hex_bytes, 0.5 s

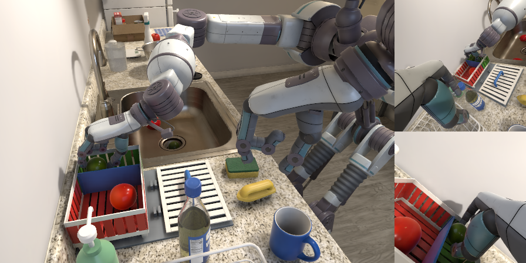R -277 478 567, -43 90 -6, -84 -42 -34, 30, tips 22 23 153, 22 91 155, 9 55 79. L 107 275 334, -8 100 2, 95 8 -30, 23, tips 21 -28 153, 22 -88 155, 9 -55 93. Base. Camera 1496, -1 55 83, 100 1 0

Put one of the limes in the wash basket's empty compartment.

828758956800800800DE980179780F7F485A81280080D801800800800800800800CEA800800800800800800800800800800800800
